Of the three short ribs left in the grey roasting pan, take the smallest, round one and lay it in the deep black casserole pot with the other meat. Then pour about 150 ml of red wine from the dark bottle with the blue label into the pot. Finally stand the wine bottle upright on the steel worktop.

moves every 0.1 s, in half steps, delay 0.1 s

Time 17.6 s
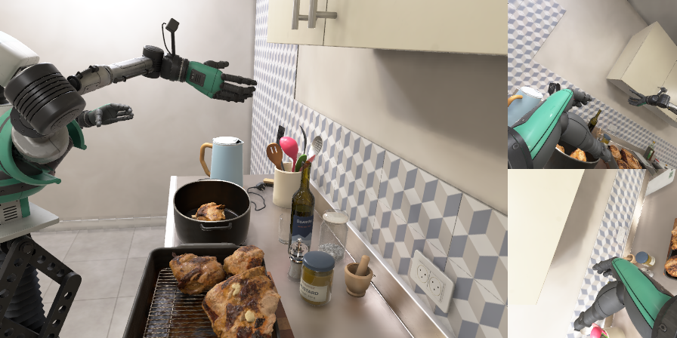C519 R493520505572499570564538434096t515488623i521606624m504606625r487607622l472604602e415526413 L379568585558508419425543450096t515512623i521394624m504394625r487393622l472396602e252580591

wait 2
R499506503502498503500
R500514507507496510500e500500500
R499524513510494515500
R498532518516492520500e502502499
R494540523521488527500e501502497
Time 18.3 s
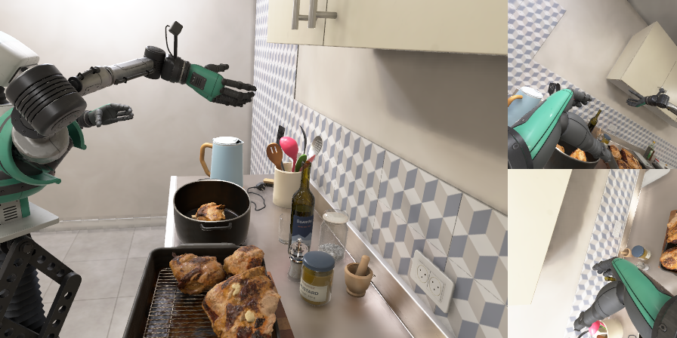C519 R493525508569501573563549440096t515488623i521606624m504606625r487607622l472604602e415527413 L379568585558508419425543450096t515512623i521394624m504394625r487393622l472396602e252580591

R492546527527486532500e501504497
R488550532532486539500e503506498
R483554536538486544500e503508498
R479552539544488550500e503508498
R474546543550490555500e503508498
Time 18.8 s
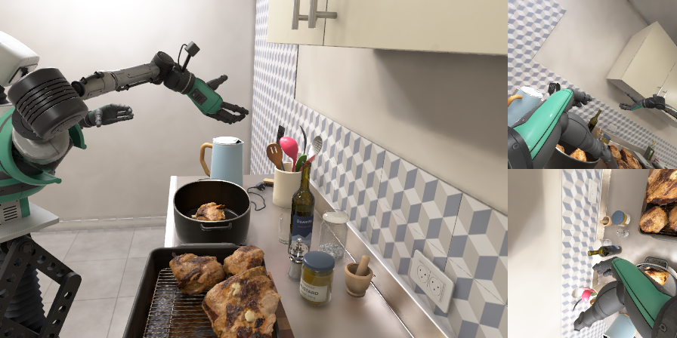C519 R489538517559500581544584468096t515488623i521606624m504606625r487607622l472604602e416529412 L379568585558508419425543450096t515512623i521394624m504394625r487393622l472396602e252580591

R472538544555492559500e505510497
R471528542562494564500e505510497
R472518541567498568500e505510497
R477508538570504573500e508512497
R488496532572510576500e509514499
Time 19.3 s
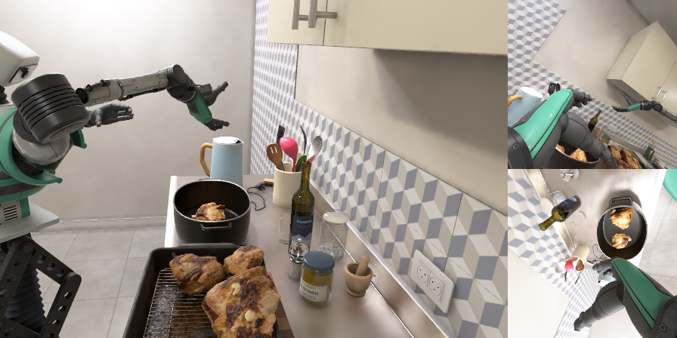C519 R482544528561489579488596523096t515488623i521606624m504606625r487607622l472604602e417531412 L379568585558508419425543450096t515512623i521394624m504394625r487393622l472396602e252580591

R500486524576516579500e508514497
R515482514579522582500e508516497
R531478503580528583500e508514497
R546484490578532585500e508516497
R561492475578538585500
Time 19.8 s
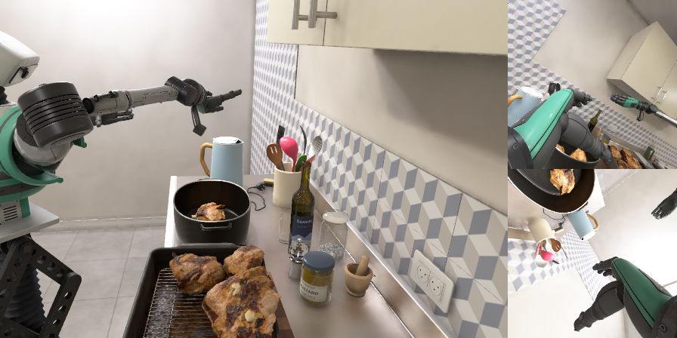C519 R488540530583495555448529580096t515488623i521606624m504606625r487607622l472604602e419534411 L379568585558508419425543450096t515512623i521394624m504394625r487393622l472396602e252580591

R571506463574544585500
R576522452571548585500
R577540442567552583500e508514497
R573558433563556580500e508516497
R564576427557558579500e506514498
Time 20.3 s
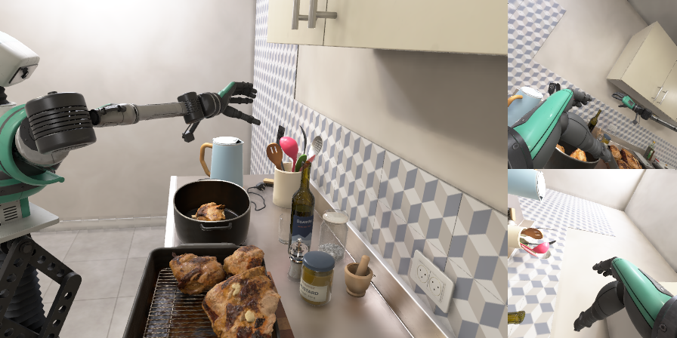C519 R508549515589539525499448585096t515488623i521606624m504606625r487607622l472604602e421537411 L379568585558508419425543450096t515512623i521394624m504394625r487393622l472396602e252579591

R552590425552558578500e506512498
R538598425547558575500e504510499
R521602429539558570500e506508501
R506608428532558568500e504508499
R495612419523558565500e502504499
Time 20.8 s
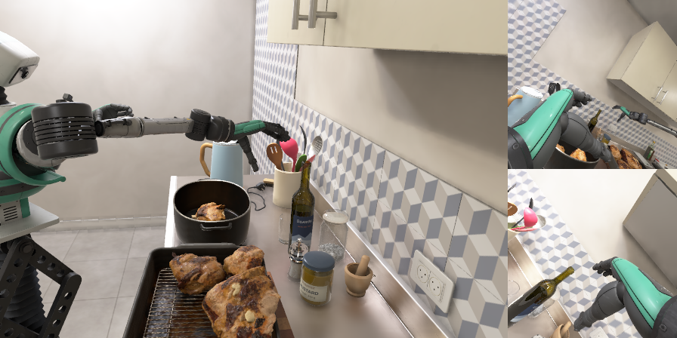C519 R516577496556582511573445541096t515488623i521606624m504606625r487607622l472604602e423540411 L379568585558508419425543450096t515512623i521394624m504394625r487393622l472396602e252580591

R483614409515558560500e499502498
R470608411509556555500e497500499
R461594420505552550500e499502498
R458580432502544545500e499502498
R459564444499536537500e500502500
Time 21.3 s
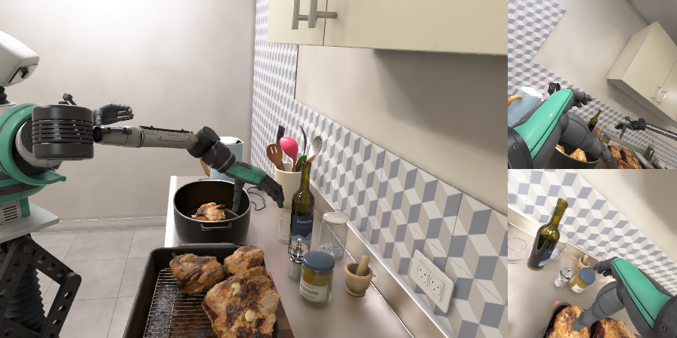C519 R507604474514599503599487494096t515488623i521606624m504606625r487607622l472604602e422541410 L379568584558508419425543450096t515512623i521394624m504394625r487393622l472396602e252579590

R461550454497530531500e500502500
R467536467500524524500
R474524477500518517500
R485516486498510511500
R494506495
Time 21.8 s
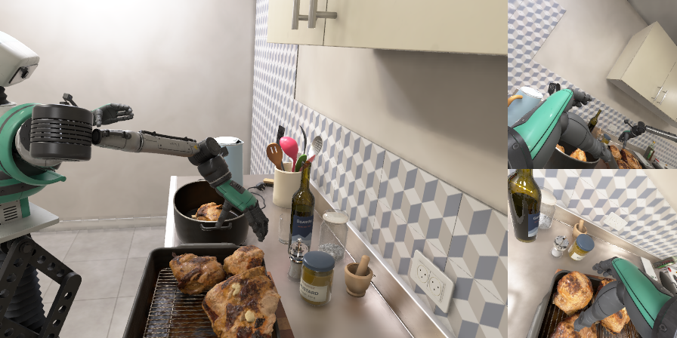C519 R498614465494600502596506474096t515488623i521606624m504606625r487607622l472604602e421541410 L379568585558508419425543450096t515512623i521394624m504394625r487393622l472396602e252580591

hold
R500498500500500500500
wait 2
R500510500
R500526500
R500544500
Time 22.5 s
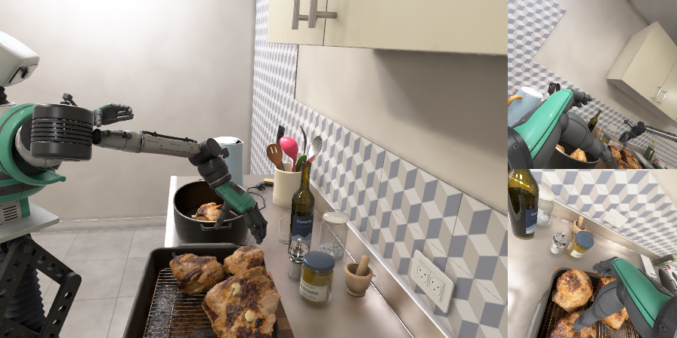C519 R498616465493600502596507474096t515488623i521606624m504606625r487607622l472604602e422541410 L379568585558508419425543450096t515512623i521394624m504394625r487393622l472396602e252580591

R500552500
R500548500502500499500
R499538498
R499528498
R498524501
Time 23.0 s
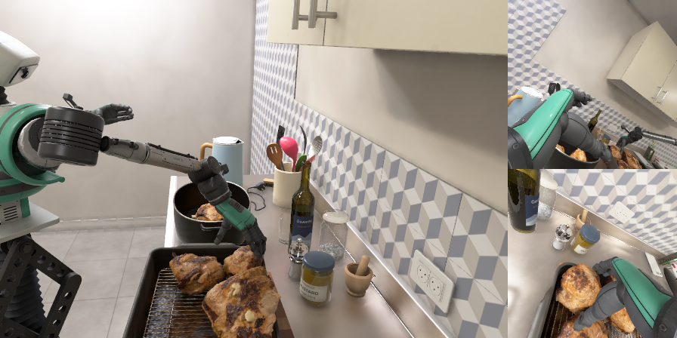C519 R498627465494600502596507474096t515488623i521607624m504606625r487607622l472604602e425543412 L379568585558508419425543450096t515512623i521394624m504394625r487393622l472396602e252580591

R494522499499500503500
R489520498502500506500
R486518497501500509500i500496502
R484516499502500510500m500498501
R486514500502500510500i499495502m500498501
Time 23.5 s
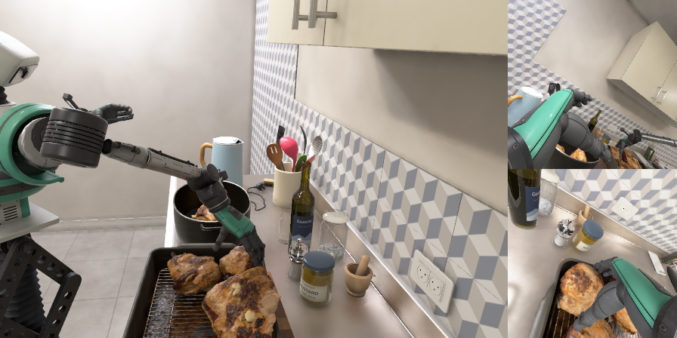C519 R496631465491600503596509474096t515488623i522607624m504608625r487607622l472604602e426544412 L379568585558508419425543450096t515512623i521394624m504394625r487393622l472396602e252580591

R487510499502500510500m500497501
R487510499502500510500
R487510499501500509500m500497500
R487510499501500509500
R488510501504502509500
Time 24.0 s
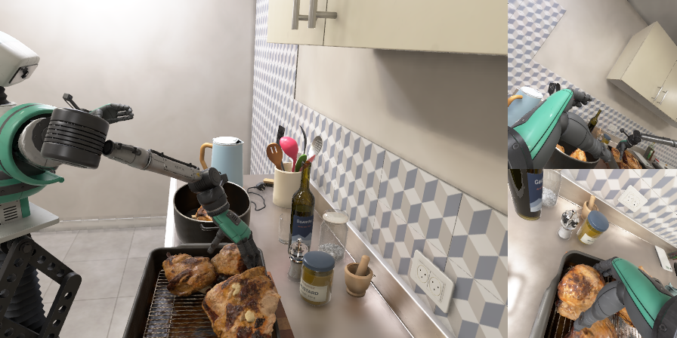C519 R493634465482598505595518475096t515488623i521605624m504606625r487607622l472604602e426544412 L379568585558508419425543450096t515512623i521394624m504394625r487393622l472396602e252580591

R490508500504500509500
R490508500503500508500m500499500
R493504500501500504500
hold
Ri501500500
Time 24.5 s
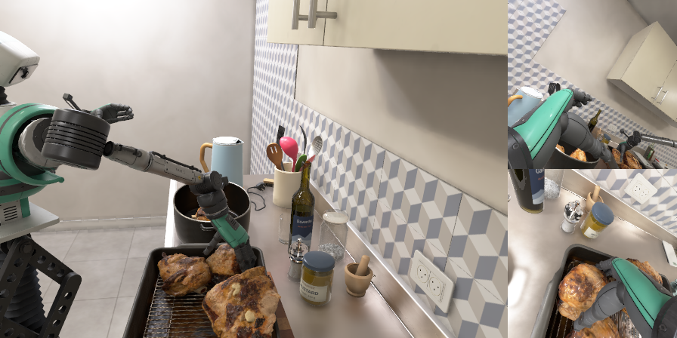C519 R491636465477597507594524475096t515488623i521605625m504606625r487607622l472604602e426544412 L379568585558508419425543450096t515512623i521394624m504394625r487393622l472396602e252580591

hold
hold
R499486498500496500500i500501500m500500501
R501470497500492500500
R503458498501486497500i500501499
R503458498501480497500
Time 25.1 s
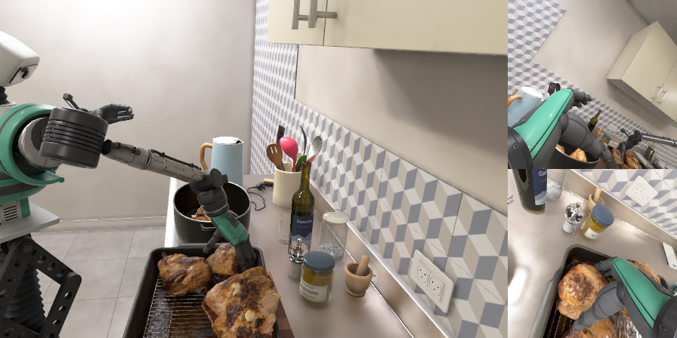C519 R491632465477597506595524479096t515488623i521605624m504606626r487607622l472604602e424542411 L379568585558508419425543450096t515512623i521394624m504394625r487393622l472396602e252580591

R502468499499474498500i500501500m500500499
R500482500500470500500
R501492502500466500500
R501494502500464500500m500501500e492506491
R499494503500462500500
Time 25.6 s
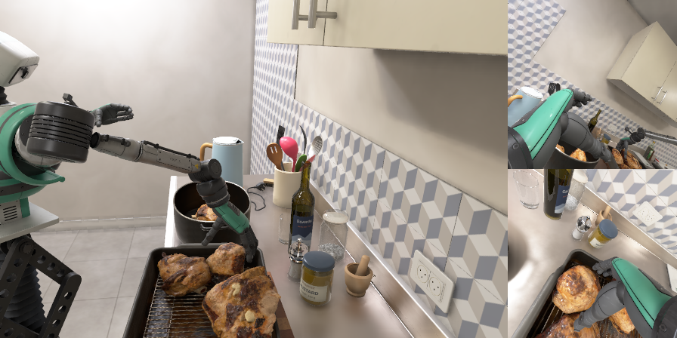C519 R491626464477597499597523504096t515488623i521606624m504606625r487607622l472604602e421541409 L379568585558508419425543450096t515512623i521394624m504394625r487393622l472396602e252580591

R499494503500462500500
R498494501500462500500
R499494503502464499500
R498494501500470500500
R498496501500476500500
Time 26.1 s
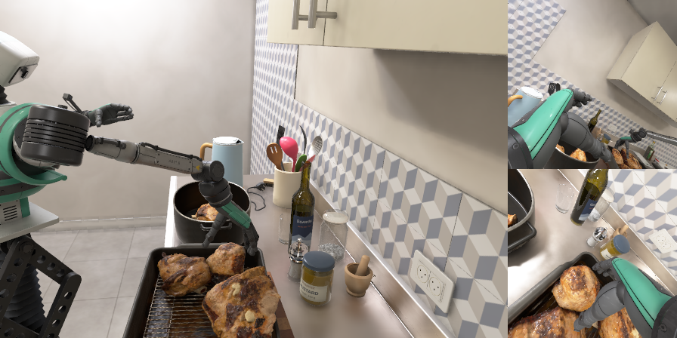C519 R491625465479598492591522536096t515488623i521606624m504607625r487607622l472604602e419542407 L379568585558508419425543450096t515512623i521394624m504394625r487393622l472396602e252579590

R498496501501482502500
R500498500501486502500
hold
hold
R501514502500498500500t500502500i500499500m500498500r500498500l500499501
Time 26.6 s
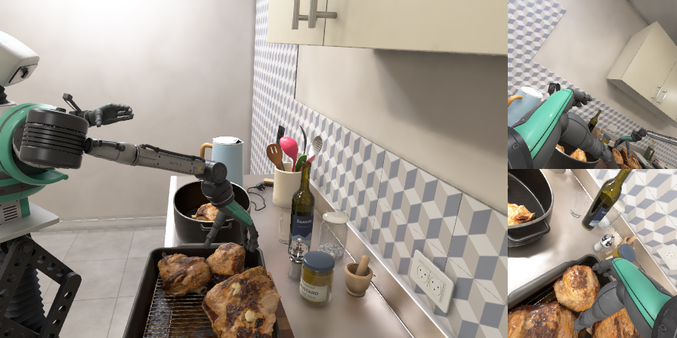C519 R491624465480597490585523547096t515488623i521606624m504607625r487607622l472604602e419543407 L379568585558508419425543450096t515512623i521394624m504394625r487393622l472396602e252579590

R501530502t500503501m500499500r500497500l500498501
R501542502500496500500t500514503i499492502m500494500
R503546501500496500500t500501501i500499501m500498500
R504540502
R501534502499498498500
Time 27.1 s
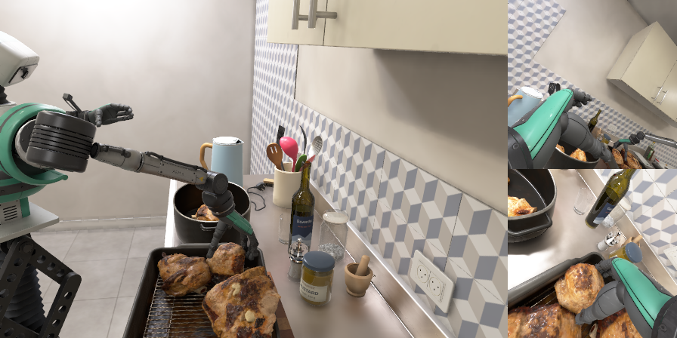C519 R491633465480597489584523550092t515495625i521602625m504603625r488604622l472602603e423545409 L379568585558508419425543450096t515512623i521394624m504394625r487393622l472396602e252579590

R498530501
R497528499
R499524498
R499522498
R499516498
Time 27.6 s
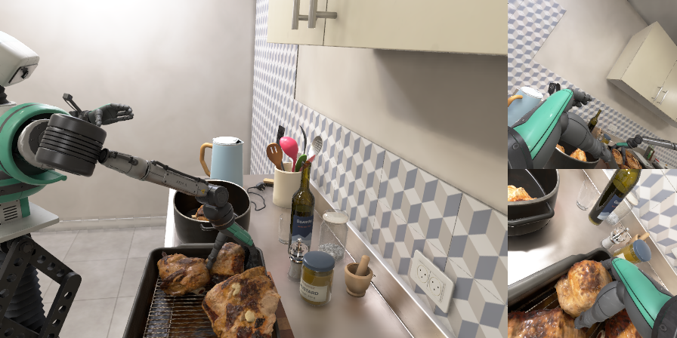C519 R492640465481597488583523550096t515489623i521604625m504603625r488604622l472602603e425547410 L379568585558508419425543450096t515512623i521394624m504394625r487393622l472396602e252579590

Ri499499500
Rt501504501
hold
Rt501505501
Rt501509502i500495501m500497500r500497500
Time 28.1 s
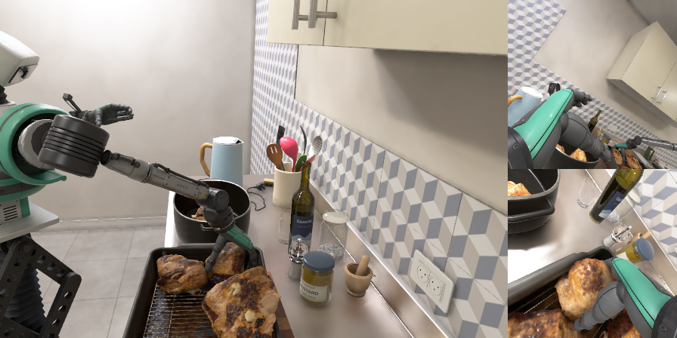C519 R491641465480597488583523550096t515488623i520603625m504603625r488604622l472602603e426547411 L379568585558508419425543450096t515512623i521394624m504394625r487393622l472396602e252579590

Rt500514502i501489501m500491500r500492500l500496502
Rt500507502i501487500m500488500r500488500l500493503
R500500500502500499500t501505501i500498500m500488500r500488500
Ri500506500m500488500r500488500l500495502
Rm500488500r500488500l500493503
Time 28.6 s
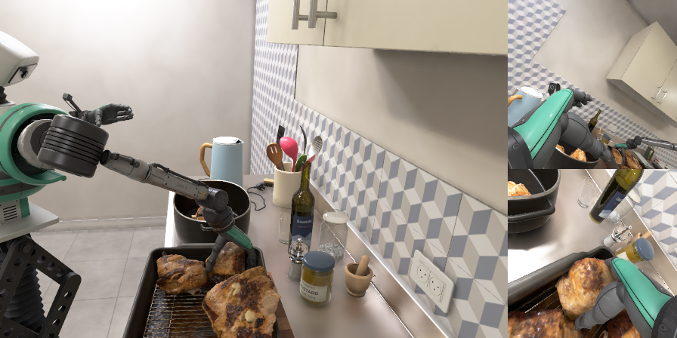C519 R491641465480597488583523550087t514490623i521597625m504587625r488588622l472595606e425547410 L379568585558508419425543450096t515512623i521394624m504394625r487393622l472396602e252579590

Rm500488500r500488500l500488503
Rt501511503i500496501m500499500r500503500l500495502
Rt501523503i500489501m500497499r500505500
R498500501t501535502i500484501m500494498
Rt501537501i499486501
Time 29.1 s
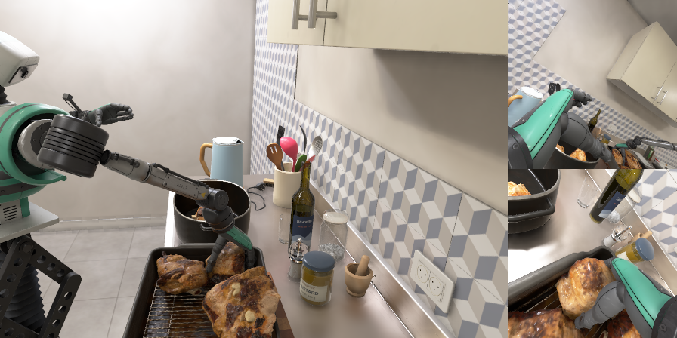C519 R491641465480597488583523550077t514495624i521588626m504586625r487586622l472588609e425547410 L378568584558508419425543450096t515512623i521394624m504394625r487393622l472396602e252579591

Rt502535500i500490500m500490498l501499500
Rt502534500r500499500
Ri500493500
Rt503535499i499493500m500489499r500498500l500499500
R503500501
R501492502
